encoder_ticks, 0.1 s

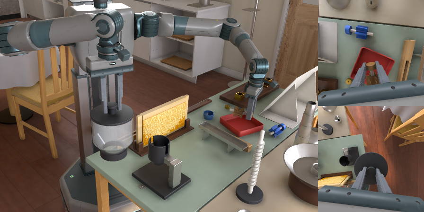R joints 105 28 -86 76 -80 103 -131, 694 -188 374, 0 0 -100, 1 -100 0, 35. L joints 80 75 -95 92 87 -76 49, 536 578 78, 0 0 -100, 52 -85 0, 34. Torso joints 696. Base. Camera 1532 -477 849, -77 42 -47, 46 89 3
3238,2371,1066,2910,1136,3223,553,35,2962,2899,969,3096,3032,1185,2607,34,696,0,0,2048

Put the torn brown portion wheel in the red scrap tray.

3239,2371,1067,2910,1137,3224,554,25,2957,2898,968,3095,3030,1191,2608,25,696,0,0,2048
